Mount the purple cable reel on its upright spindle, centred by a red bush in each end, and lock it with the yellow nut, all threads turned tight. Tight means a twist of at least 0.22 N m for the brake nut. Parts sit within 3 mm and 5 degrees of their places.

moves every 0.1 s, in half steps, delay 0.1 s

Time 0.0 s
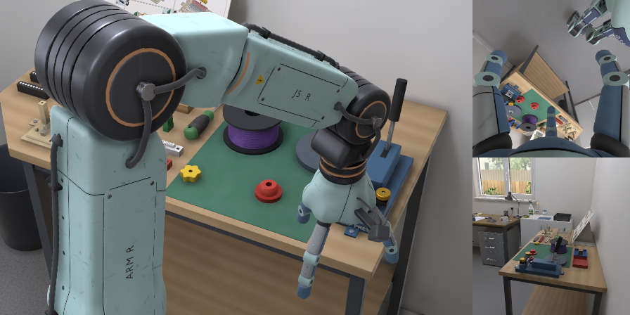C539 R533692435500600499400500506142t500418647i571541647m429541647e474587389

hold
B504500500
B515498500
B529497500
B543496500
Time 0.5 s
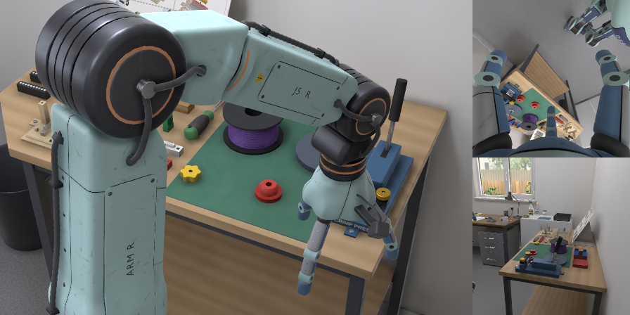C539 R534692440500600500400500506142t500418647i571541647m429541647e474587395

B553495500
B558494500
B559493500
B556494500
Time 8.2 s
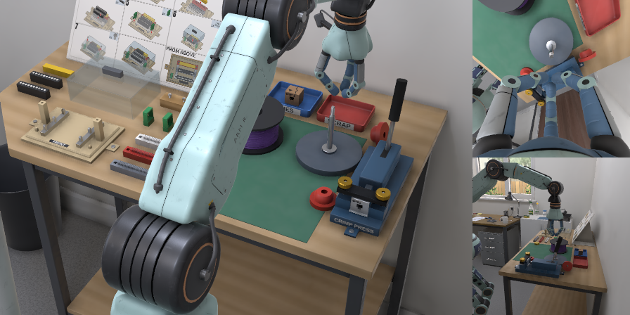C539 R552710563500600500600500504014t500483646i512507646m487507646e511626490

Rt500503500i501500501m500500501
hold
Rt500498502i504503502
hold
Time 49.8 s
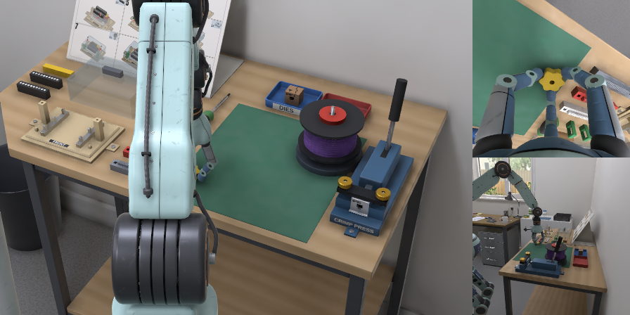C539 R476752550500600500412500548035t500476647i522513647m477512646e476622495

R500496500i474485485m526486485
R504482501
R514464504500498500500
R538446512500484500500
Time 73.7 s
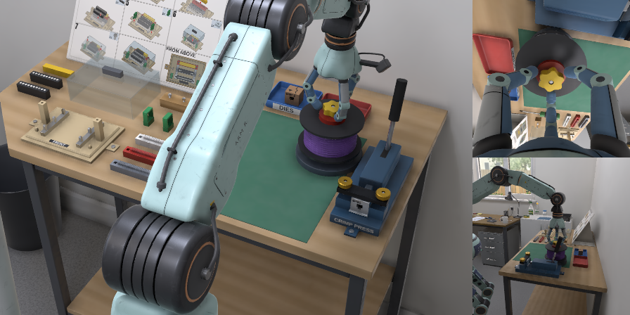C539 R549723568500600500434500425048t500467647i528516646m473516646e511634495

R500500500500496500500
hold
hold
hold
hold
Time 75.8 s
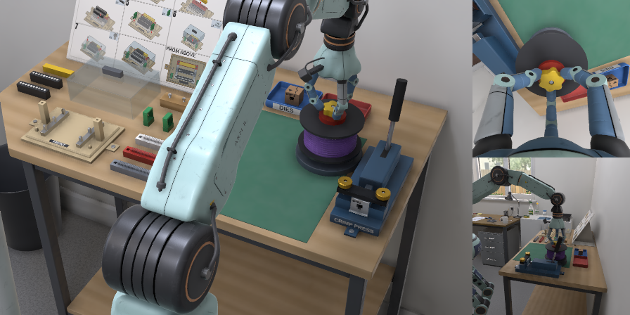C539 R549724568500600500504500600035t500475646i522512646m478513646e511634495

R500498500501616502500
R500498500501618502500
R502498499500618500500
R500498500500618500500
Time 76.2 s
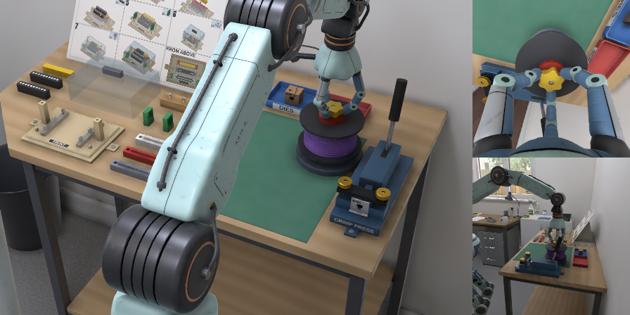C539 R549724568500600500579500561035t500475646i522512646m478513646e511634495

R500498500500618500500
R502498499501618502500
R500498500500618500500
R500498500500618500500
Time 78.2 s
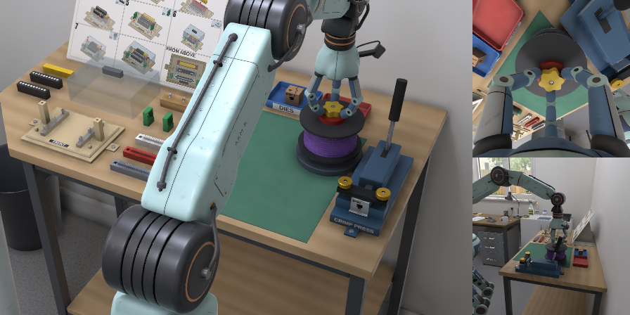C539 R549723568500600500486500401041t500472646i525514646m475514647e511634495

R500500500500412500500t500496500
R500500500500394500500
R500500500500392500500
R500500500500390500500
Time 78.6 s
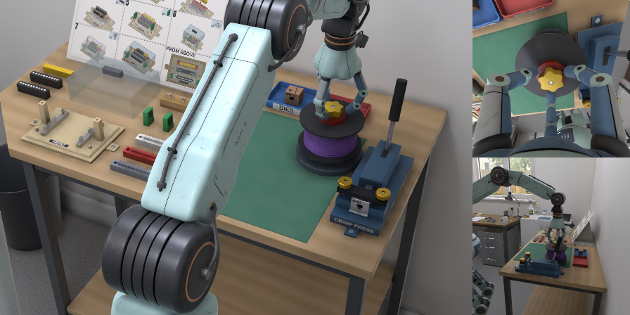C539 R549723569500600500555500416049t500468646i528516646m472516647e511634495

R499500498502392499500
R499500498502392499500
R500500500499390498500
R500502500499392498500
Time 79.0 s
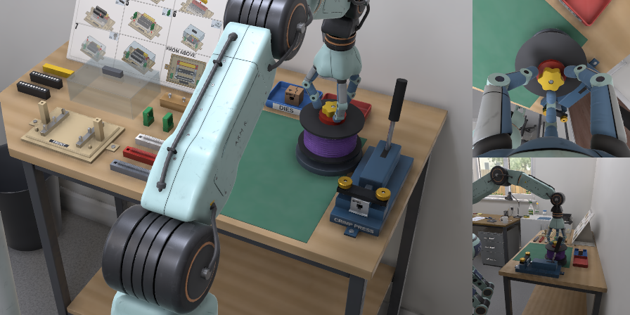C539 R549723568500600500599500483049t500468646i528516646m472516647e511634495

R501500502500392500500
R500498500500390500500
R500500500500392500500
R500500500500392500500
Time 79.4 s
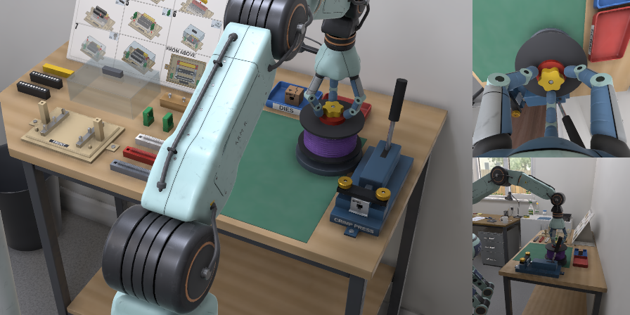C539 R549723568500600500580500559049t500468646i528516646m472516647e511634495

R500500500499390498500
R500500500499392498500
R500500500500390500500
R500500500500390500500
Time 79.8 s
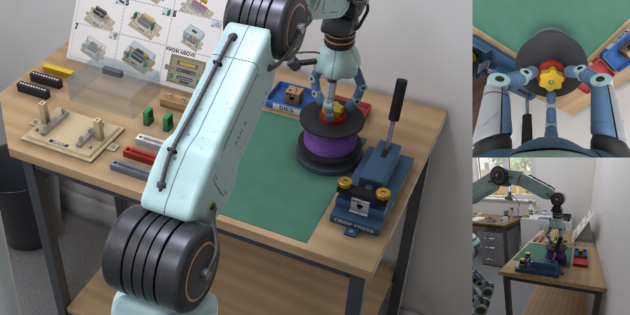C539 R549724568500600500512500599049t500468646i528516646m472516647e511634495

R500500500500390500500
R500500500499392498500
R500500500499392498500
R500500500500390500500
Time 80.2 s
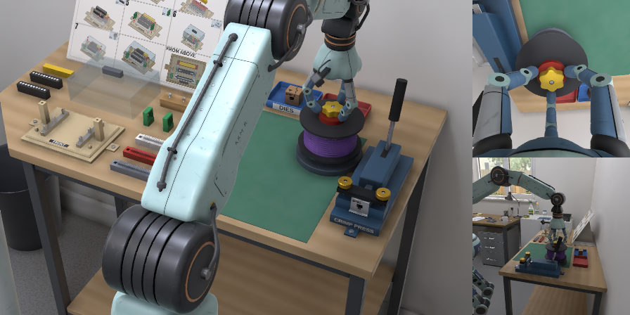C539 R549723568500600500436500577049t500468646i528516646m472516647e511634495

R500500500500398500500
R500500500500436500500
R500500500500476500500
R500500500
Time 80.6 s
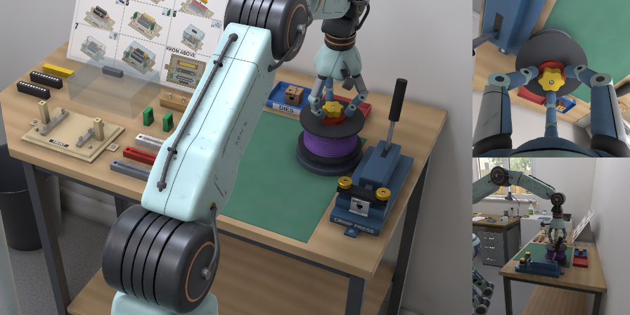C539 R549724568500600500407500537049t500468646i528516646m472516647e511634495

hold
Rt500505500i495498500m505497500
R500500500500506500500t500512500i490494500m510494500
R500500500500512500500t500502500i498499500m503499500
R500500500500518500500t500507497i490494496m510494496
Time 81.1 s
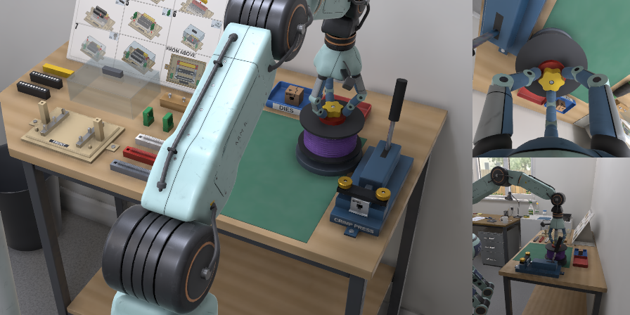C539 R549723568500600500409500541038t500474647i524513647m477514647e511634495

R500500500500528500500t500513494i481490491m518489491
R500500500500560500500t500519492i475487487m524485487
R500500500500592500500
R500498500500606500500i477488488
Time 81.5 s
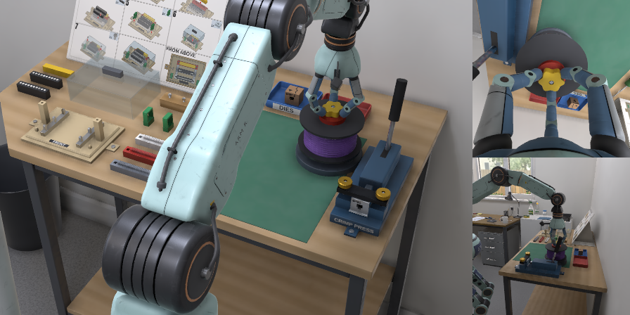C539 R549724568500600500434500575035t500475646i522512646m478513646e511634495

R500498500500608500500m522486488
R500500500501610502500
R500498500501610502500
R500498500500608500500
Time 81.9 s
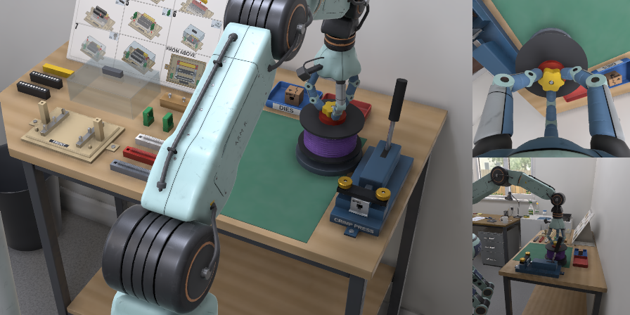C539 R549724568500600500510500600035t500475646i522512646m478513646e511634495

R501500502500608500500
R500498500500610500500
R502498499500610500500
R502500499501610502500
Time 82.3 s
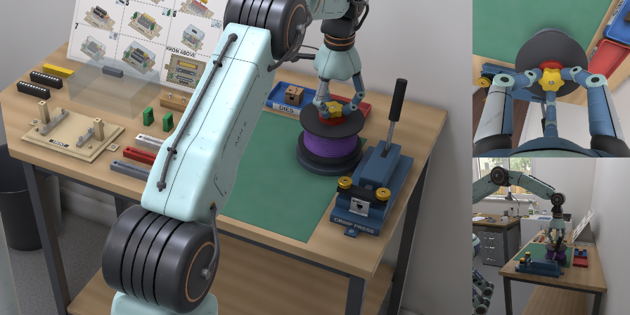C539 R549724568500600499579500562035t500475646i522512646m478512646e511634496

R502498499503610501500
R500498500500610500500
R500500500500610500500
R500500500500610500500
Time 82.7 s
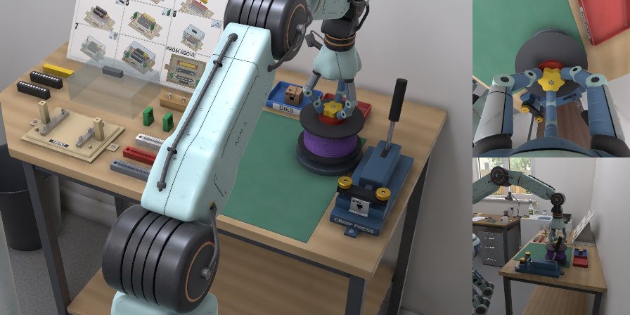C539 R549724568500600500599500485035t500475646i522512646m478513646e511634495

R500498500500606500500
R500498500500588500500
R502500499500564500500i476491488m520484488
R502498499500536500500i474495488m519481487
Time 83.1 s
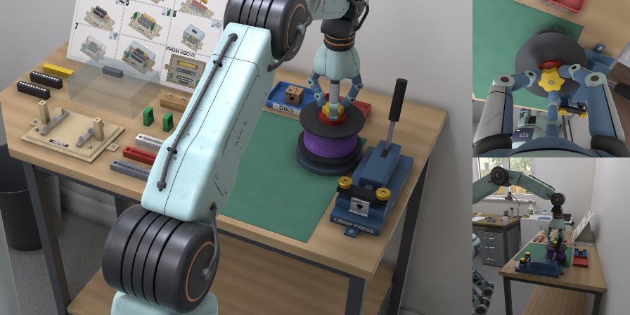C539 R549724568500600500570500428035t500475646i525507646m481516646e511634495

Ri473498488m517479487
hold
R500498500i472498488m517478487
R500498500502504499500t500518492i471497487m518477487
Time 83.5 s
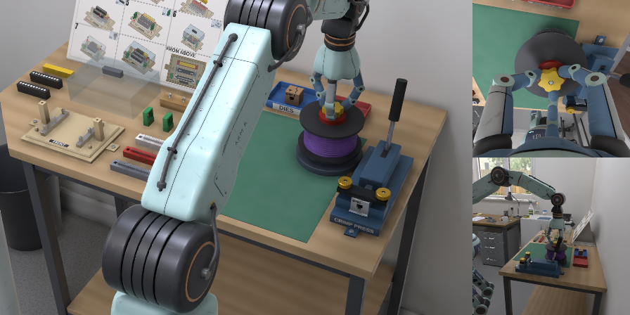C539 R549724568500600500566500425034t500475646i524508646m480515646e511634495

R500498500500520500500t500519491i470497486m519477485
R500500500500540500500i472494486
R500500500500552500500
R500498500500554500500
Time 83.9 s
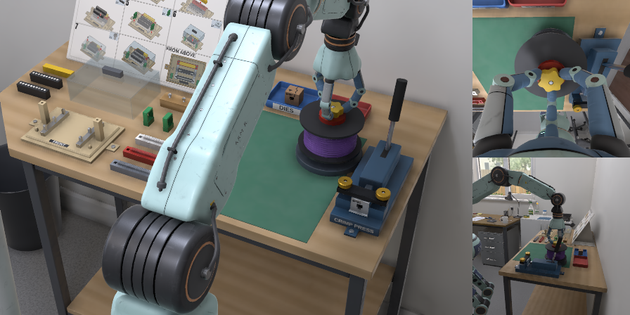C539 R549724568500600500547500412034t500475646i522511646m479513646e511634495

R500500500500536500500m520478486
R500500500500516500500
hold
hold
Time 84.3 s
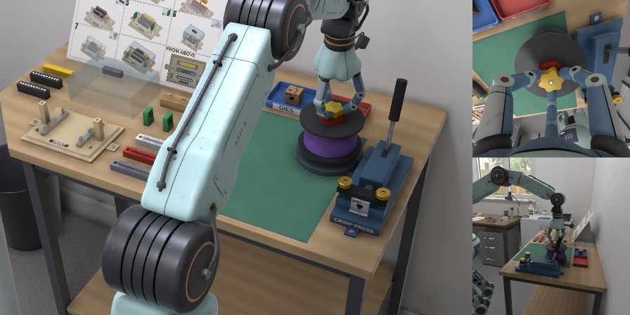C539 R549724568500600500533500406034t500475646i523510646m480514646e511634495

Rt500515494i480492491m517486490
Rt500505498i492499497m505494497
Rt500499500i501501500m499500500
Rt500497500i502502500m497501500
Rt500495500i503503500m496501500
Rt500482500i515511500m484507500
Rt500479500i517512500m480509500
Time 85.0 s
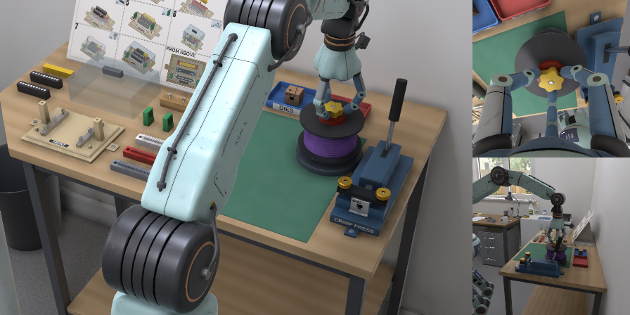C539 R549724568500600500532500405042t500470646i526513646m476516646e511634495

Rt500485500i514510500m485508500
Ri507505500m493504500
R500498500
hold
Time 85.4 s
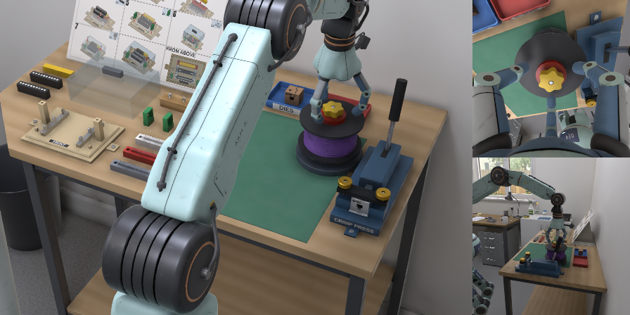C539 R549724568500600500532500405079t500452646i541524646m459524646e511634495

hold
R500496500m499500500
R500478500
R499456496
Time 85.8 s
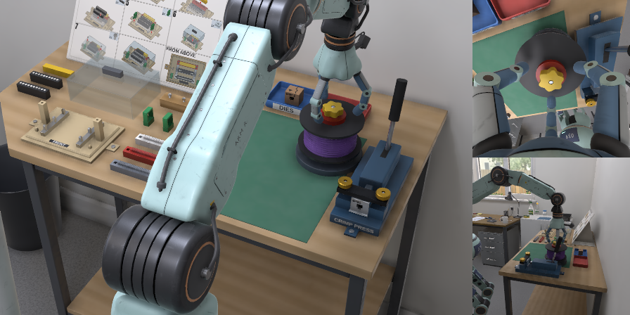C539 R549723568500600500532500405080t500452646i542524646m459524646e511633495

R491430480
R481414458
R469414437
R462424422
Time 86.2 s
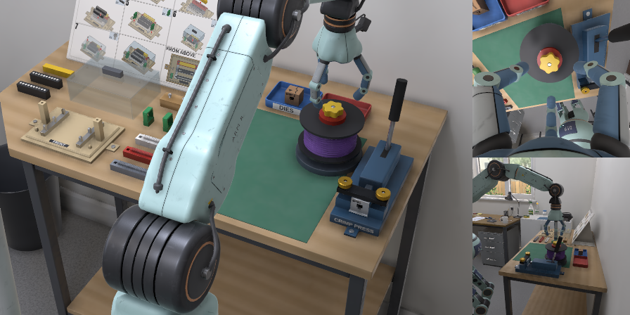C539 R546707562500600500532500405080t500452646i542524646m458524646e506619486

R464444428
R474462443
R487480469
R497494491
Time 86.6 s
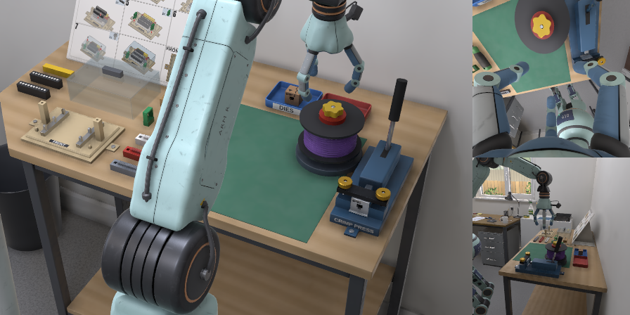C539 R540696548500600500532500405080t500452646i542524646m458524646e500607475

hold
hold
hold
hold
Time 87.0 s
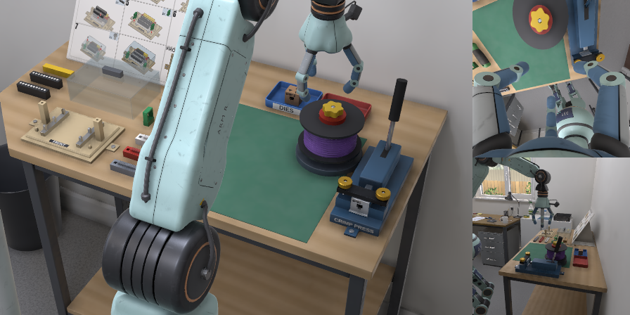C539 R540696548500600500532500405080t500452646i542524646m458524646e500607476

hold
hold
hold
hold
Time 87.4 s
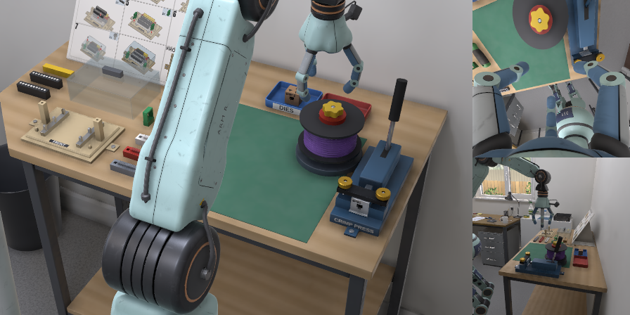C539 R540696548500600500532500405080t500452646i542524646m458524646e500607476

hold
hold
hold
hold
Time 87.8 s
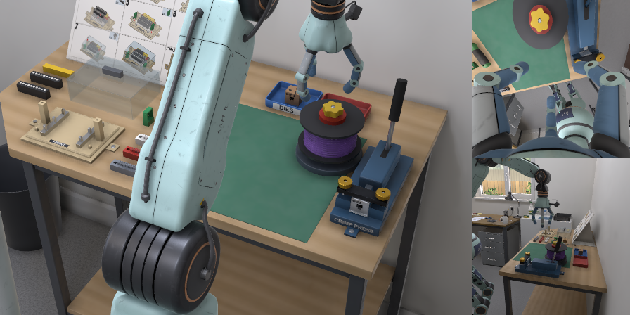C539 R540696548500600500532500405080t500452646i542524646m458524646e500607476

done
